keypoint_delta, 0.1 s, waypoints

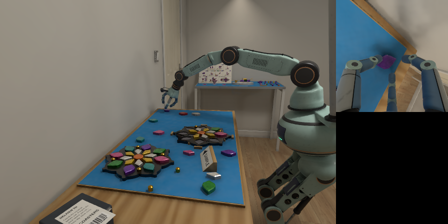R -19 374 1555, -42 85 32, 18 -27 95, 51, tips 0 -34 147, 29 17 147, -29 17 147. Base. Camera 433, -1 26 96, 100 3 0

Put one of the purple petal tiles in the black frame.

R495507504500501495501499504t500499500i502501500m499501500 B500500500
